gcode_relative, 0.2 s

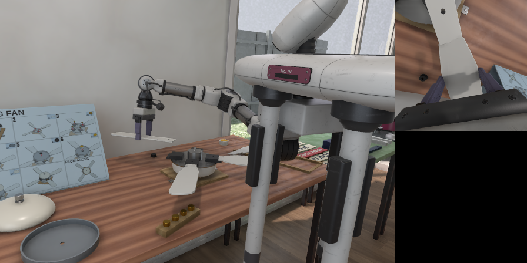R 671 362 147, -11 8 -99, -72 68 14, 76. Base. Camera -510 637 490, 88 -39 -25, -40 -92 4

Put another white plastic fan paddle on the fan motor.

G91 G1 X1.5 Y25.7 Z-26.8 A0.2 B0.2 C5.3 S66.2
